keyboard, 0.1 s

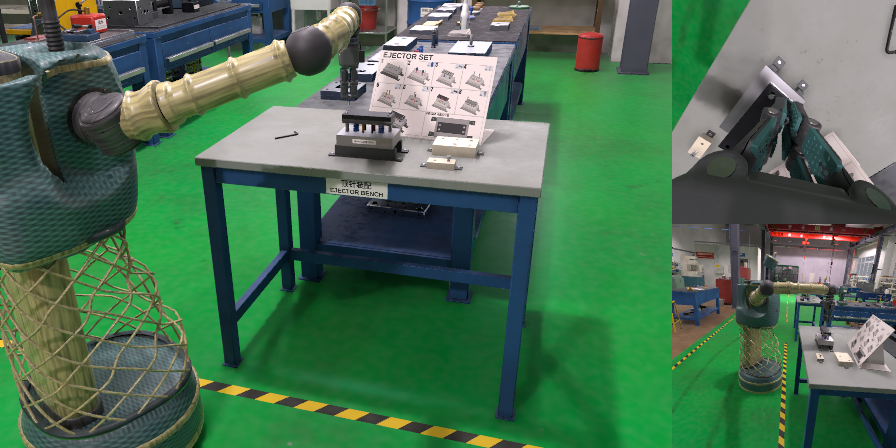R 28 510 2073, -1 100 -1, -12 1 99, 7. Base. Camera 706, -1 42 91, 100 3 0

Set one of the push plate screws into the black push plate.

> f1 x7
